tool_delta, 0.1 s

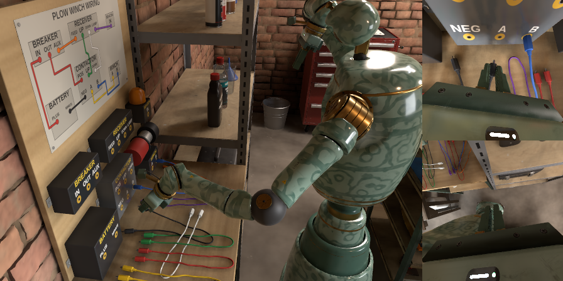R 310 376 1200, -34 94 2, 6 0 100, 6. L -226 752 862, -59 77 26, 41 1 91, 13. Base. Camera 794, 0 50 87, 100 0 0

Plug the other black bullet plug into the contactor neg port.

R500500500500500500502 L505484471510500488487 B500500500
